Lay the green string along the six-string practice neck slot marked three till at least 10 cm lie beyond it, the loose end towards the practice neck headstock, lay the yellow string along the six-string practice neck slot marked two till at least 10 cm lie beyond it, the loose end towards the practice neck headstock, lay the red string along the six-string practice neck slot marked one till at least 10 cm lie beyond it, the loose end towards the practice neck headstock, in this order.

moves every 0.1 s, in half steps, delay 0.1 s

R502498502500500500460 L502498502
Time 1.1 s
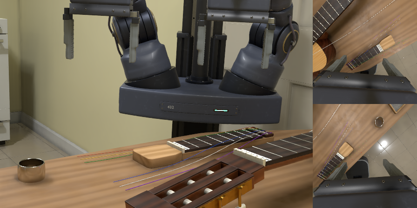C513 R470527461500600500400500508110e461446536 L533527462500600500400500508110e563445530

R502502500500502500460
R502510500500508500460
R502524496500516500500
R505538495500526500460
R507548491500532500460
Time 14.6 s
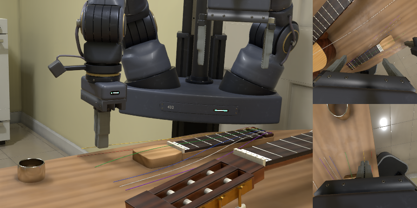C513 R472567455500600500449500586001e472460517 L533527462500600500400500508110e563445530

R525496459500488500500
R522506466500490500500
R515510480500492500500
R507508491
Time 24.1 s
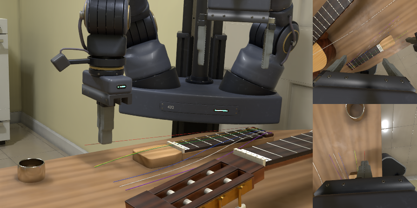C513 R474565450500600500444500583000e473462515 L533527461500600500400500508110e563445530

R507508489
R502504498
R502502500
hold
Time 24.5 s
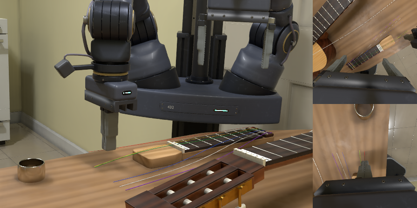C513 R476567447500600500441500580000e474465513 L533527462500600500400500508110e563445530

hold
R500502502
R500504504
R502508500500498500500
R504508497
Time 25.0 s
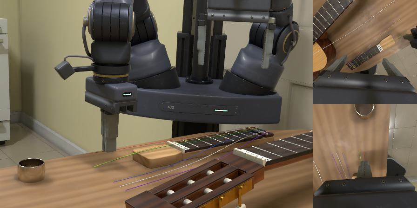C513 R476568447500600500441500580000e474466512 L533527462500600500400500508110e563445530

R502508496
R500504502
hold
hold
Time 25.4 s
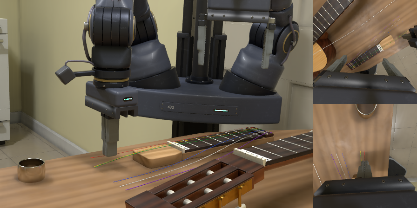C513 R477569446500600501440500580000e474467511 L533527461500600500400500508110e563445530

hold
R500498502500500502515
hold
hold
hold
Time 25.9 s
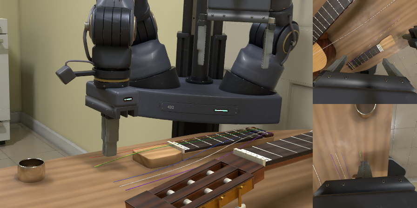C513 R477569446500600500440499580000e474467511 L533527462500600500400500508110e563445530

hold
hold
R498498500
R493498495
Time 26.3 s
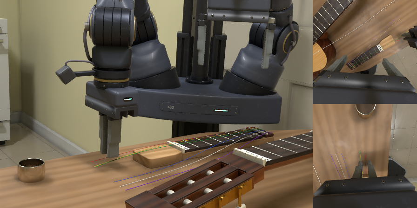C513 R477569446500600500440499580015e474467511 L533527462500600500400500508110e563445530

R491498495
R494498497
hold
hold
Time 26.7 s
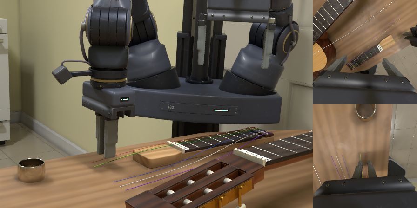C513 R475569445500600500440499580015e474468511 L533527462500600500400500508110e563445530

R500500502
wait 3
R500500502
hold
hold
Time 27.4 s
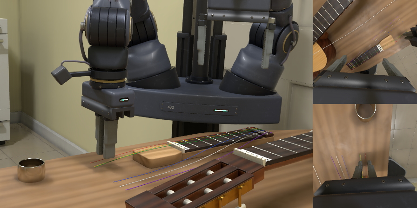C513 R475570445500600500440499580015e474468511 L533527462500600500400500508110e563445530

hold
R496496500
R492490497498500500525
R490468497
R490444501
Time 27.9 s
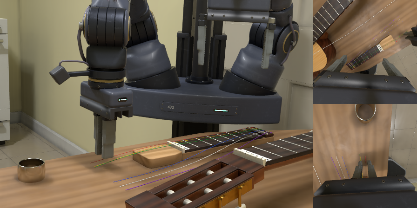C513 R474569445500600500440500580015e473468511 L533527462500600500400500508110e563445530

R493418511500500500500
R499404524
R504400535
R506408537
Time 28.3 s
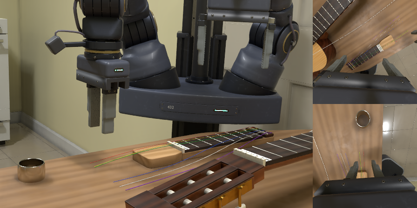C513 R473555446500600500440500580040e472460517 L533527462500600500400500508110e563445530

R503442525
hold
R502498502 L500500500
hold
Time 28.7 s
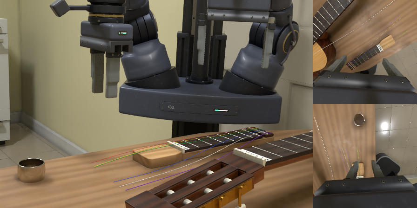C513 R473542451500600500440500580040e471453524 L533527462500600500400500508110e563445530

hold
hold
hold
hold
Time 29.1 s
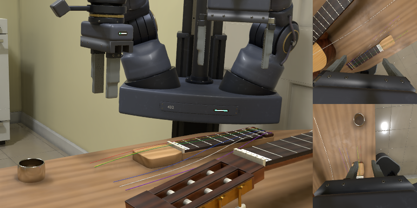C513 R473542451500600500440500580040e471453524 L533527461500600500400500508110e563445530

hold
hold
hold
hold
